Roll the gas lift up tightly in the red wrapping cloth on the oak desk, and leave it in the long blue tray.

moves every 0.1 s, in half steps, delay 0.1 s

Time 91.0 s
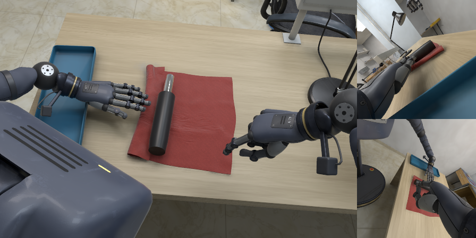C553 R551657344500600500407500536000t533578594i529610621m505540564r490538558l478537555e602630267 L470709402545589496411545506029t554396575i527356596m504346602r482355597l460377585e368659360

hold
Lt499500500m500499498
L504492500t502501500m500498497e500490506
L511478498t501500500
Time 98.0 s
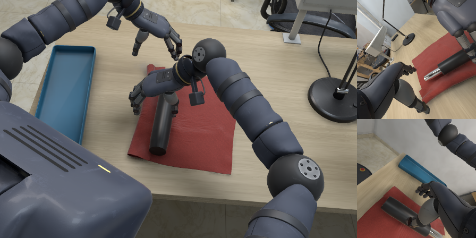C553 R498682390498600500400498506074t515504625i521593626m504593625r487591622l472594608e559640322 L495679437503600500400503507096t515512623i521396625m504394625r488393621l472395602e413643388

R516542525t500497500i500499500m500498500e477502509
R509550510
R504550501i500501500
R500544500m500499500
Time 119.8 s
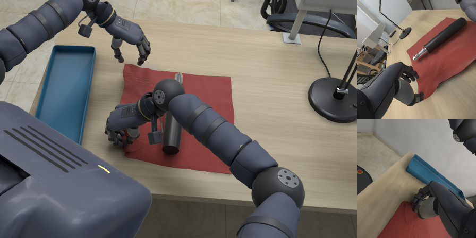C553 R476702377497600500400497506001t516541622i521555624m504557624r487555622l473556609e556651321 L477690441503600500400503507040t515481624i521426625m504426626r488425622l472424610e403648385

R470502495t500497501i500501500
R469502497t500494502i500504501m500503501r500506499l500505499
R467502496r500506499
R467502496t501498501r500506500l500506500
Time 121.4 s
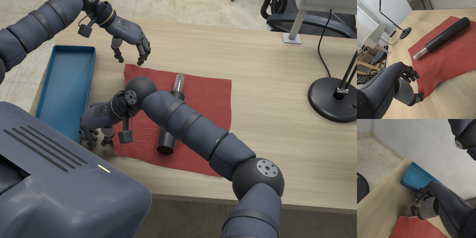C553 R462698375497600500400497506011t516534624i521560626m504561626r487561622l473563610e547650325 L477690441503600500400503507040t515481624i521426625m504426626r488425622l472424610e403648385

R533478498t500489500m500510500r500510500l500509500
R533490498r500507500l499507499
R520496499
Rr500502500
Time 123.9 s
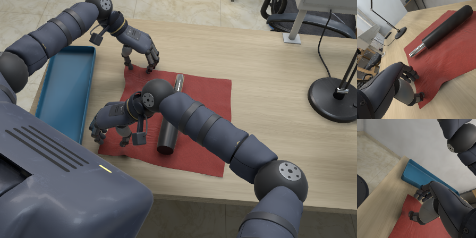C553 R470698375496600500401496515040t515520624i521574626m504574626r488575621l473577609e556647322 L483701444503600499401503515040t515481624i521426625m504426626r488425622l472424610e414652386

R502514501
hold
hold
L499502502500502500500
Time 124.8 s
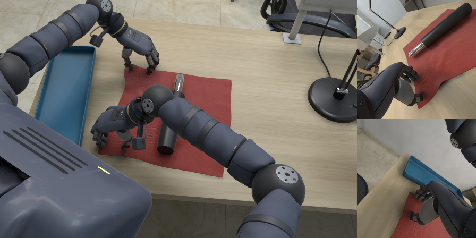C553 R471702375497600501401497516040t515519624i521574626m504574626r488575621l473577609e556649322 L483702444503600500401503516040t515481624i521426625m504426625r488425622l472424610e415652386

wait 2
R502504501t500502500i500498499m500499499r500493500l500493500 Lt500497500i500501500m500501500r500507500l500506500
R504504501t501506499i500495499m500497499 L502508501t500493499i500504499m500502499
R506504500t501511498i500494499m500497499l500494500 L504506500t501488498i500506499m500503499
R506504500t501511498i500495499m500497499 L507506498t501488498m500503499
R506502500t501509499i500496500m500497500r500498500l500498500 L507506498i500504500m500503500r500501500l500502500
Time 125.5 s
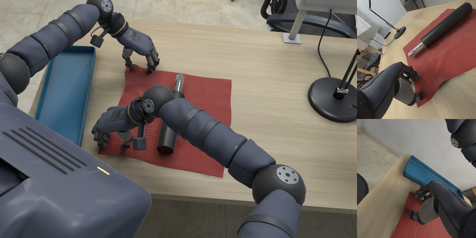C553 R471702375497600501401497516032t515524623i521570625m504572625r488568621l473571609e556649322 L483702444503600500401503516032t515476623i521430625m504428625r488431622l472429610e415652386

R504502500i500497500m500497500l500498500 L507506498t501495500i500503500m500503500r500502500l500502500
R505504498t500505500i500497500m500497500r500497500l500497500 L507506498t500496500i500503500m500503500r500503500l500503500
R507504498t500505500i500496500m500497500r500497500l500496500 L507506498t500496500i500503500m500502500r500503500l500503500
R506506500t501505499i500496499m500497500r500496500l500496500 L507506498t500496499i500503500m500503500r500503500l500504500
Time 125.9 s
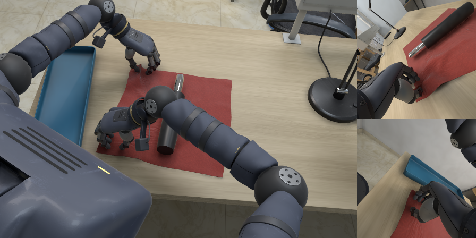C553 R473702375497600501401497516021t515531623i521566625m504568624r488566621l473568609e557649321 L485702444503600500401503516019t516468622i521435624m504432624r488433621l472431610e416652386

R504504500t501504499i500496499m500496500l500496500 L507508498t500496499r500503500
R504504500t501504499i500497499r500497500l500497500 L506508500t500496499i500502499m500503500r500503500l501503500
R504504500i500498500 L506508500i500502500r500503500
R506506500i500498500m500498500r500498500 L507508498l500502500
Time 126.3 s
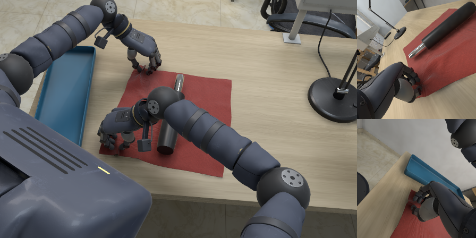C553 R474702375497600501401496516012t515536622i521561624m504564624r488562621l473564609e558650321 L486702443504600500401504516011t516464622i521439624m504436624r488437621l472435610e417652386

R507504498t501502500r500498500l500498500 L505508498t500498500m500500501r500502500
R507504498t501502500i500498500m500498500r500498500 L505508498i500500501m500500501l500502500
R508506501m500498500r500498500l500498500 L507508498500500500500t501498500m500501501r500502500
R506506500t500502500i500498500 Li500499501l500502500
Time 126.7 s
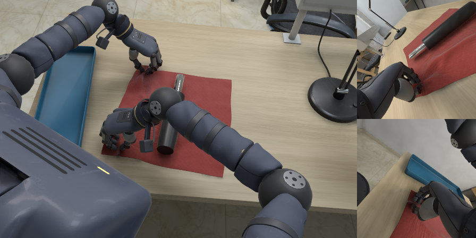C553 R475702374496600501401496516007t516539622i521559624m504562624r488560621l473562609e559650320 L487702443504600500401504515006t515461621i520442623m504439623r488440621l472437610e418653386

R504504500500500500500m500498500r500498500l500499500 Lt500498500i500499501m500500501r500502500l500502500
Rt500502500i500498500l500498500 Lt500497500i500500501m500500501r500502500
Rm500498500r500498500 Lm500500501l500502500
Ri500498500r500498500l500498500 Lt500496499m500501500r500502500
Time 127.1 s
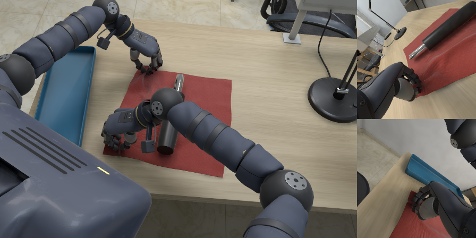C553 R475702374496600501401496516003t515540622i521557624m504560624r488558622l473560609e559650320 L488702443504600500401504515003t516461622i520444624m504441624r488442622l472440610e418653386

Rt501502500m500498500 Li500501500m500502500r500502500l500502500
Ri500498500r500498500l500499500 Lt500496499l500502500
R504500501t501503499m500498500l500499500 L503504499
R508490501i500498500r500498500l500498500 L503494499t500496499r500501500
R511478500t500503499i500497499m500498500 L504482500499500502500t500495499i500502499l500501500
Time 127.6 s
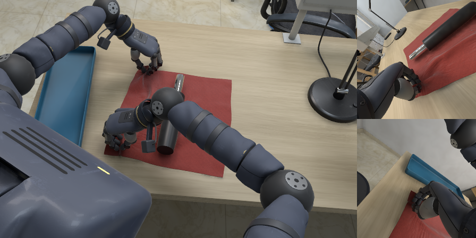C553 R476702374496600501401496516001t516541622i521556624m504558624r488556622l473558609e560650320 L488702443504600500401504516002t516460622i520444624m504442624r488444622l472443610e418653386

R511468498 L506470500m500501500r500501500
R510466497t500503499r500499500 L507466498r500501500
R510472497498500499500m500499500r500499500l500499500 L505470498m500502500
R507482498 L503480499r500501500l501501500
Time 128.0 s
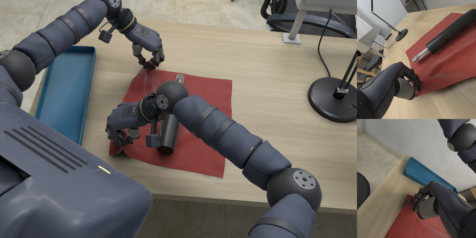C553 R478696374496600501401496516000t516541622i521556624m504557624r488554622l473556609e562647319 L489696443503600500401503516001t516458622i520443624m504442624r488445622l472443610e418650387

hold
R500498500 Lt500496498i500504499r500501500
hold
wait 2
R511490498 L513490499
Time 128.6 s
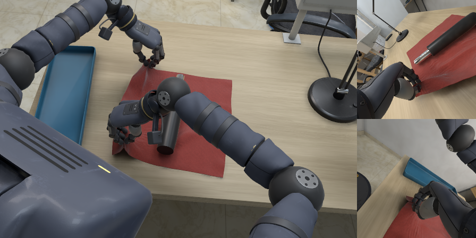C553 R479694374496600500401497516000t516541622i521556624m504556624r488554622l473555609e562646319 L490694443503600499401503515000t516459622i521444624m504443625r488447622l473444610e418649387

R526480495t500504499 L527480496
R540472492 L540470492
R549470491e535478481 L549468491
R553472490i500496499m500499500r500499500 L552470492
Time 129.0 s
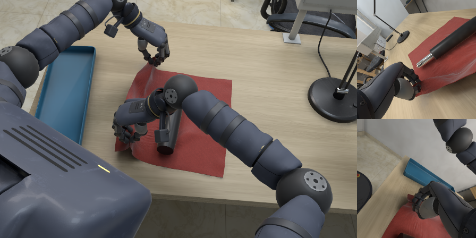C553 R484690373497600500401497516000t516542622i521556624m504556624r488554622l473555609e566644317 L495691442503600499401503516000t516459622i521444624m504443625r488447622l473444610e421648388

R553480490 L555478491500502500500
R555490491 L555488491
R555496491r500499500l500499500 L556496489
R553500490 L555500491
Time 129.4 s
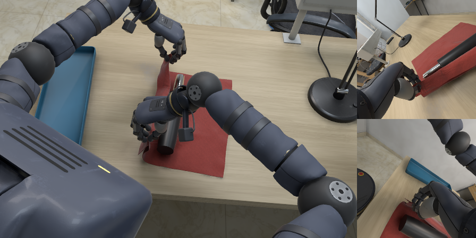C553 R495686371496600500401496516000t516542622i521556624m504556624r488553622l473555609e574642312 L506686440503600499401503516000t516459622i521444624m504443625r488447622l473444610e431645388

R549502491i499496499 L550502491
R541506492501500498500 L541504492
R532506495t501504499m500499500 L532504495
R523504496500500500500t501505499 L525504497
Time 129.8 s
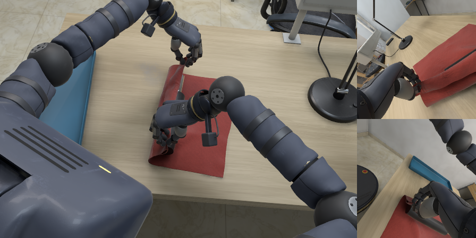C553 R506686369497600501401497516000t515542622i521556625m504556624r488552622l473554609e580643306 L517686438503600499401503516000t516459622i521444624m504443625r488447622l473444610e441644387

R520504497i500496499 L520506497
R520504497m500498499r500499500l500499500 L520506497
R520506497t501505498i500494498e511496489 L519504496
R519506496t501506498 L519504495
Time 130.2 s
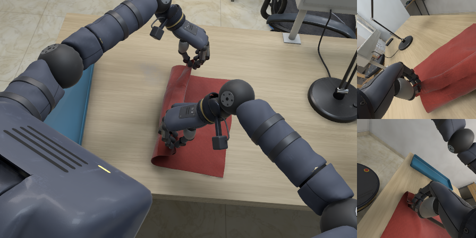C553 R511687369497600501401497516000t515542623i521556625m504555625r488552622l473554609e582644303 L522688438503600499401503516000t516459622i521444624m504443625r488447622l473444610e447643386

R517504496r500499500l500499500 L517504496
R510502497 L511502498
hold
hold
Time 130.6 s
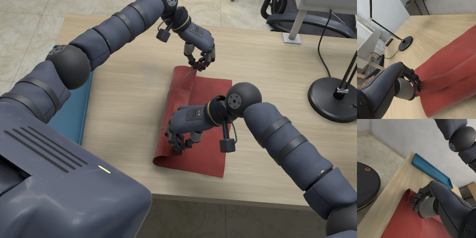C553 R515688368497600501401497516000t515542623i521556625m504555624r487551622l473553609e584643301 L526688437503600499401503516000t516459622i521444624m504443625r488447622l473444610e450643385

R500500500
Rt501505498 Lt501495499i500503499
R504500500t500499500i500500499m500504501r500506501l499506501 L503500499t500502500i500498500m500497500r499495501l499495500
R507500498t500487501i500511500m500513501r500514501l498511501 L507500498t500513502i500489501m500489501r499486501l499488501
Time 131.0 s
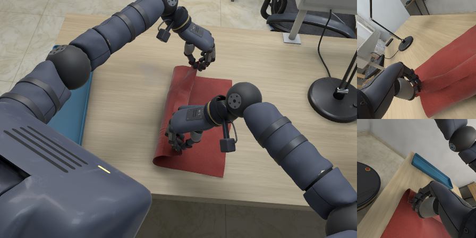C553 R515688368497600501401497516000t515542623i521556625m504555624r487551622l473553609e584643301 L526688437503600499401503516000t516459622i521444624m504443625r488447622l473444610e450643385

R510500497t500479502i500518501m500517501r500519500l499521500 L510500497t499521502i500483501m500485501r500482500l498482500
R512498496t500480501i500517501m500515500r500518499l500517500 L511500498t499519502i500484501m500487500r501487499l500488500
R523500496r500512499l501510500 L520500497m500492500r501491499l501492499
R534500496t500495500l501506499 L532498495t500505500r500495500l501495499
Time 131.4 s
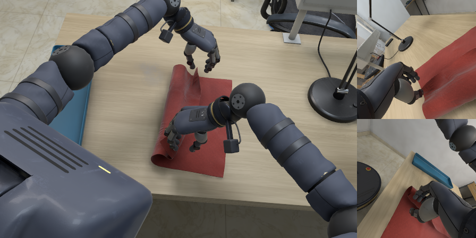C553 R517688367497600501401497516031t515524624i521571626m504571625r487569622l471571610e585643300 L528689437503600499401503516032t515476624i521429625m504429625r488430622l471429610e453642384

R536486495 L539488493
R533472491 L534480494e574452468
R523468490 L519472495e520476488
R512470490 L502472490501500498500e457512524
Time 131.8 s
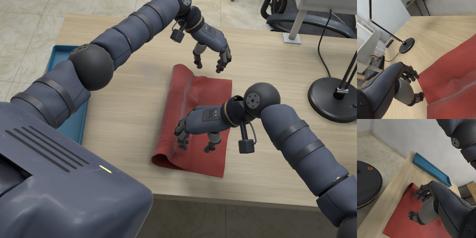C553 R524685366497600501401497516040t515519624i521574625m504574625r487575622l472577609e588642297 L535686436503600499401503516040t515481624i521425625m504426625r488425622l472424609e466635379

R505472491 L488474491499500497500
R504472491 L488472491498500495500t500501500m500499500r500499500l500499500
R506478483 L480478484498500495500t500509500i500491500m500490500r500491500l500491500
R508484479 L465490474499500491500t500510500i500490500m500490500r500490500l501492500
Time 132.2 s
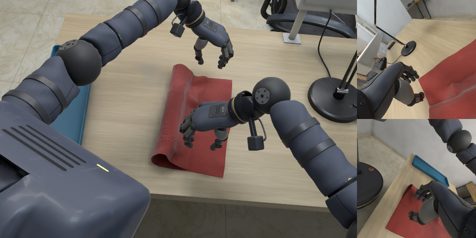C553 R526679364497600501401497516040t515519624i521574625m504574625r487575622l472577609e590640294 L534680434505600499401505516040t515481624i521425625m504426625r488425622l472423609e456637384

R505488481 L448500467498500489500l501494500
R500490483 L441500464496500488500l501497500
R502494490 L430498454496500483500
L415500442497500480500l500498500
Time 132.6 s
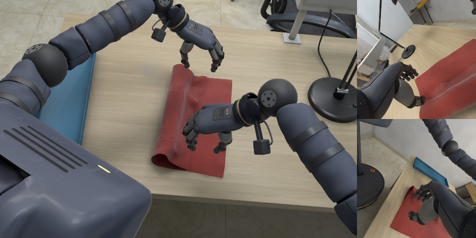C553 R527676360497600501401497516040t515519624i521574625m504574625r487575622l472577609e592638291 L525679427513599498402513516059t515490624i521416625m504416625r488416622l473415609e434646388

L408506437496500477500e357538477
L409516435495500474500
L422530436493502474500
R501502498 L437538440493502474500
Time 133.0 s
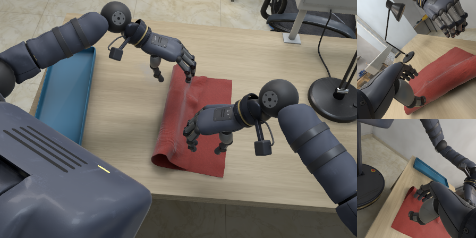C553 R527676360497600501401497516040t515519624i521574625m504574625r487575622l472577609e592638291 L506680414529596496406530515060t515491624i521416625m504416625r488415622l473413609e403655383

L455534455495500479500
L472526472497500486500
L488514487
L497504497499500497500
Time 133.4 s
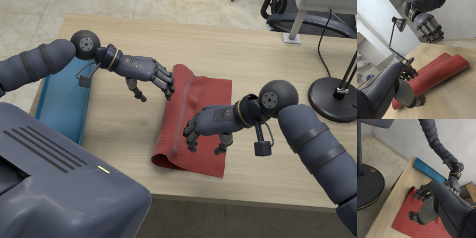C553 R528676359497600501401497516040t515519624i521574625m504574625r487575622l472577609e592638291 L496687404544590493412545514060t515491624i521416625m504416625r488415622l473413609e387661373

hold
hold
Lt501500500
Lt516492501i501490499m500496501r500499500
Lt543469494i502472494m500483502r499489500l499497499
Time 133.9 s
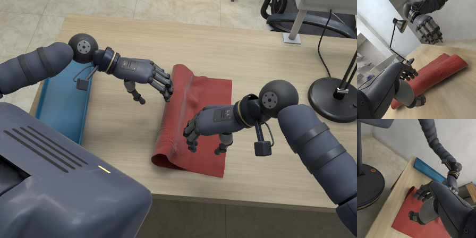C553 R528676359497600501401497516040t515519624i521574625m504574625r487575622l472577609e592638291 L496687403545589493412546514060t515491624i521416625m504416625r488415622l473413609e386662373

Lt554445478i504457485m500456495r498468496l495488495
Lt538429460i505456477m500440479r496450483l491478489
Lt500431455m500456481r496458481l490472482
Lt487455468r497472481l492476481
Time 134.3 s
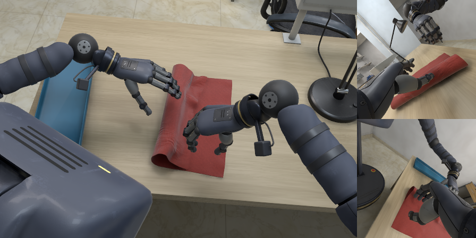C553 R528676359497600501401497516040t515519624i521574625m504574625r487575622l472577609e592638291 L496687403545589492412546514053t572442606i524374612m504374622r485384618l468402605e386662373

Lt485479485i501492492m501491491r498487488
Lt492493495m501493493
R503498499t500496500i500504500m500504500r500504500l500504500 L501502498t495498499
R511492494500502500500t500490500i500510500m500510500r500510500l501507501 L503512499t497499500m500498498l500499499
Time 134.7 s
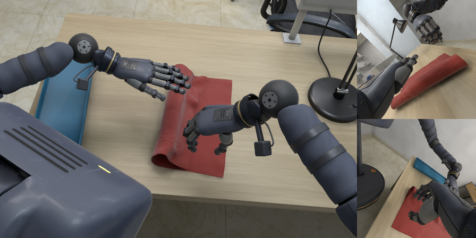C553 R528676359497600501401497516040t515519624i521574625m504574625r487575622l472577609e592638291 L496687403545589492412546514029t558397574i527357598m504349604r482356598l460378586e386662373

R522482487500506500500e516482476 L505526498
R537470476501510498500 L508546497500502500500
R549460467499514497500l500503500 L510560497e513522494
R554456465499516497500 L511566498502500501500
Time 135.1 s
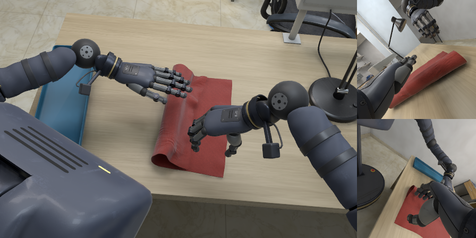C553 R532672356497600501402497520058t515510624i521584625m504583625r487584622l473584610e595635286 L497693403545589492412546514030t556396574i527356597m505347602r482355597l460377585e387665372

R557454464499516497500 L509566499502500501500
R555456463499514497500 L503554497
R552458466499514497500 L503532499
R540466473498510499500 L516514498
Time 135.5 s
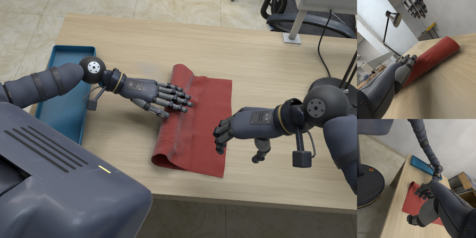C553 R545663349499600501405499532060t515509624i521584625m504584625r487585622l473587610e600631273 L499707403545589492412545515030t556396574i527356597m505347602r482355597l460377585e390670370

R528476483498506499500 L534506494
R515490493498504499500 L559506491
L577506489
R502500501500500500500 L587506486t501501503e565506521
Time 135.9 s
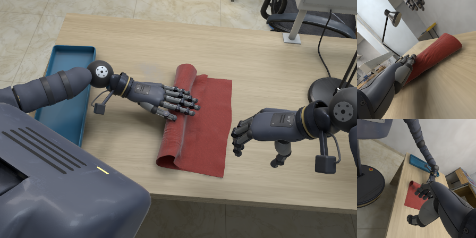C553 R551657344500600500407500537060t515509624i521584625m504584625r487585622l473587610e602629267 L506708401546589492413546514028t555395572i527357597m505347602r482355597l460377585e396673371

R499500502 L589506485t499501503
L589508485t500502504
L589510485t500502504
L587512486t499501503
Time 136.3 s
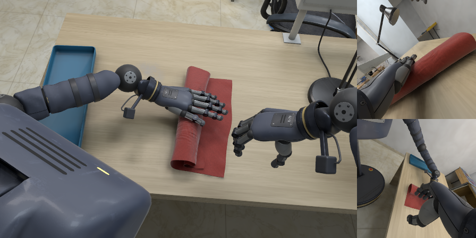C553 R551657344500600500407500537060t515509624i521584625m504584625r487585622l473587610e602629267 L525707398545589492412546514029t556396574i527356597m505347602r482355597l460377585e411674375

L585518485
L567516487
L546514492t499499500
L521502495t500500499e516496502
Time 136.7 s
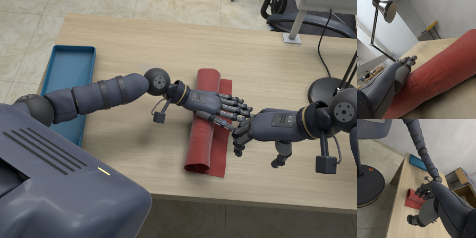C553 R551657344500600500407500537060t515509624i521584625m504584625r487585622l473587610e602629267 L542707396544589492412545514030t554397577i527356597m505347602r482355597l460377585e427674376

L503488497t502500499
L484468502t501500499
L468456505t500499499
L448470508t501500499
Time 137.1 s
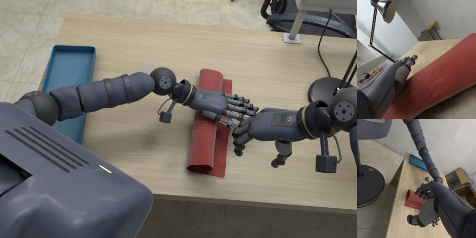C553 R551657345500600500407500537060t515509624i521584625m504584625r487585622l473587610e602629267 L544704395544589492412545515030t556397576i527356597m505347602r482355597l460377585e428672378

L436490510t500499499
L445500509
L464500505
L484500502
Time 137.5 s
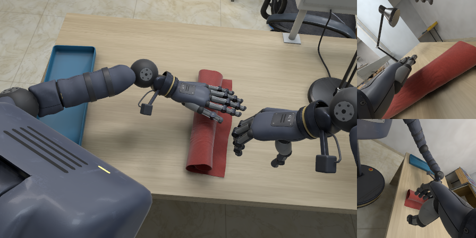C553 R551657345500600500407500537060t515509624i521584625m504584625r487585622l473587610e602629267 L532700397545589493412545515030t556396574i527356597m505347602r482355597l460377585e416671378

Lt501500500
L500500500t500501500
hold
L497502501t499500500
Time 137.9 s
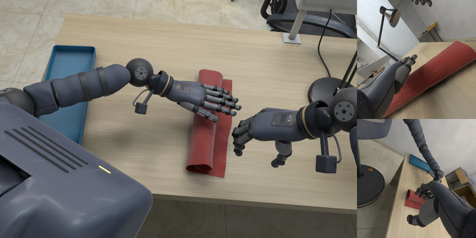C553 R551657344500600500407500537060t515509624i521584625m504584625r487585622l473587610e602629267 L530700398545589492412545515030t557396574i527356597m505347602r482355597l460377585e414671378

L490514503t498499500
L486526503
L489536502t498499500
L499536502t501500500
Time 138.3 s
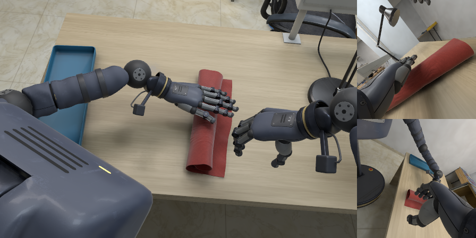C553 R551657344500600500407500537060t515509624i521584625m504584625r487585622l473587610e602629267 L528703398545589493412545515030t556396574i527356597m505347602r482355597l460377585e413672377

L516522498t501500500e515504499
L534508494
L560508489t500501502
L580508486t501502502
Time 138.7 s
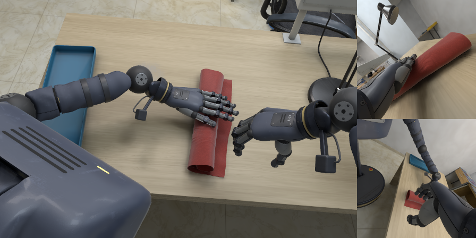C553 R551657344500600500407500537060t515509624i521584625m504584625r487585622l473587610e602629268 L531707398545589492412546514029t556395573i527356597m505347602r482355597l460377585e417674376

L589508485
L587508484t501502502
L570510486t500501502
L546508492
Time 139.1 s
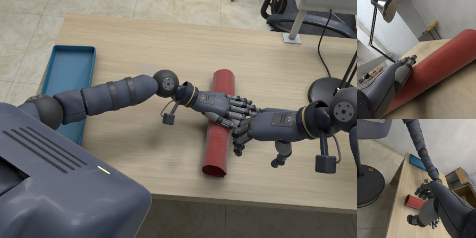C553 R551657344500600500407500537060t515509624i521584625m504584625r487585622l473587610e602629267 L549707395545589491412546514030t556397574i527356597m505347602r482355597l460377585e434674376

L523498496
L507482498502498501500
L497456497503500508500t500500499e491462524
L487436495504502517500t500499499
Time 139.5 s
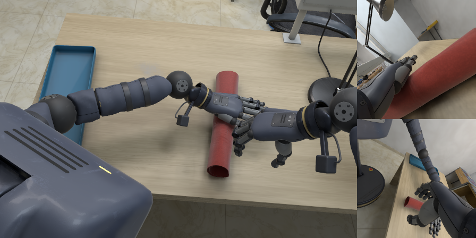C553 R551657345500600500407500537060t515509624i521584625m504584625r487585622l473587610e602629267 L555705394544590492412545514030t556397576i527356597m505347602r482355597l460377585e439672376

L477432493506504530500
L468438490508506541500
L468444490509506544500
L471452491507504539500
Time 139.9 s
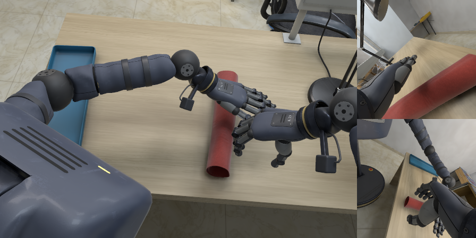C553 R551657344500600500407500537060t515509624i521584625m504584625r487585622l473587610e602629267 L550692392524597496405524519030t556396575i527356597m505347602r482355597l460377585e439657384

L479462492506504528500
L487476495504502519500
L493488497501502509500
hold
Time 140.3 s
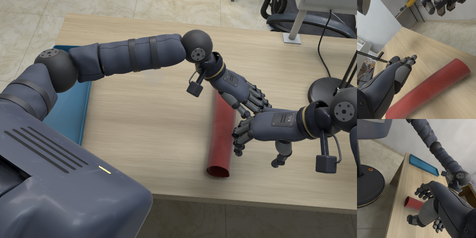C553 R551657344500600500407500537060t515509624i521584625m504584625r487585622l473587610e602629267 L544684391501600500402501521030t556396575i527356597m505347602r482355597l460377585e443646386

L500500500499500502500
hold
hold
hold
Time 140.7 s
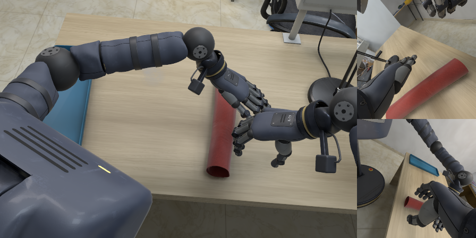C553 R551657344500600500407500537060t515509624i521584625m504584625r487585622l473587610e602629267 L544683391499600500402500522030t556396575i527356597m505347602r482355597l460377585e444646386

Lt510508504i499505505m500502502r500500501
Lt522532520i497511512m500511510r501506506l500502502
Lt514562538i495526521m499524517r503515513l503505506
Lt481586545i496528520m499534517r504523517l507511511
Lt442588531i497521513m500534513r504525516l509513512
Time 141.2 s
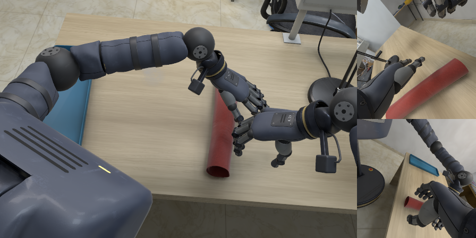C553 R551657344500600500407500537060t515509624i521584625m504584625r487585622l473587610e602629267 L544684391500600500402500522045t576423592i524368609m504358612r483361604l461379587e444646386

Li499513506m500523507r503519510l508514511
Lt465528500m500512503r502515506l505509507
Lt488511497r501509503
L498502499t495497500i500504501m500506500r500510502l501504503
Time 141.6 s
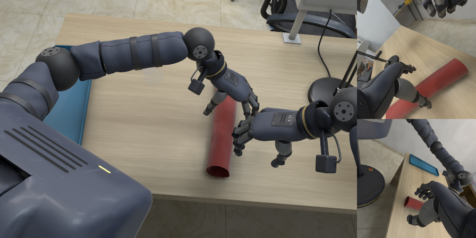C553 R551657344500600500407500537060t515509624i521584625m504584625r487585622l473587610e602629267 L544684391500600500402500522096t520508624i521394624m504392625r487388620l471394601e444646386

L496512500i500505501m500505500l501504502
L492524503501498498500i500505501m500505500r500506500
L492538503i500501499m500505500r500505500l501502501
L493546502i500498499l500499500
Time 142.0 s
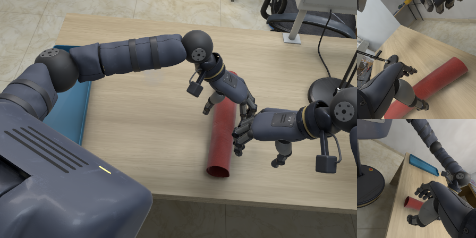C553 R551657344500600500407500537060t515509624i521584625m504584625r487585622l473587610e602629267 L543686391500600500402500521089t515505624i521403627m504398625r488398622l472399604e442647386

L496550500i500496498e495518496
L499548502l500501501
L500540500l500503501
L501530498t500498500i500492498
